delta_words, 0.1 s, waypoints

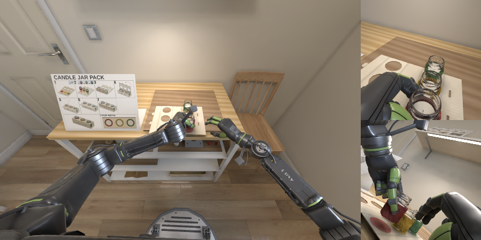R 152 464 396, -55 62 56, -43 -79 45, 47, tips 15 16 125, 24 77 125, 7 78 125, -10 40 66, -22 39 59. L 48 463 440, 59 71 39, 55 1 -84, 49, tips 15 -14 124, 24 -77 125, 6 -79 125, -10 -42 56, -22 -42 51. Base. Head 2 46. Camera 534, 0 72 70, 100 0 0

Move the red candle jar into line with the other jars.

R right 1 down 1 away 1 cw 1 close 1t500501499i500500500m500500500r500500500l500500500 L left 7 down 6 near 1 cw 2 close 14t501477496i499511498m500513497r501500500l500500500 B500500500 E501500
